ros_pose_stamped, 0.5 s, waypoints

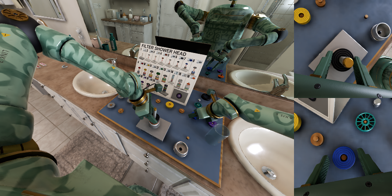R 565 -81 37, 37 29 -88, 62 -78 0, 61. L 414 113 103, 18 -44 -88, -92 -40 2, 45. Base. Camera 158 34 492, 64 29 -71, 42 -91 0
right_pose: {position: {x: 0.5645, y: -0.0806, z: 0.0373}, orientation: {x: -0.916, y: -0.321, z: -0.228, w: 0.080}}
right_gripper: {position: 0.0614}
left_pose: {position: {x: 0.4136, y: 0.1135, z: 0.1035}, orientation: {x: 0.812, y: -0.529, z: 0.203, w: 0.142}}
left_gripper: {position: 0.0453}
base: {forward: 0.0000, left: 0.0000, turn_left: 0.000}

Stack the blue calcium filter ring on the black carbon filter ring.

right_pose: {position: {x: 0.5637, y: -0.0792, z: 0.0441}, orientation: {x: -0.916, y: -0.320, z: -0.228, w: 0.080}}
right_gripper: {position: 0.0409}
left_pose: {position: {x: 0.4134, y: 0.1139, z: 0.1096}, orientation: {x: 0.812, y: -0.528, z: 0.202, w: 0.144}}
left_gripper: {position: 0.0643}
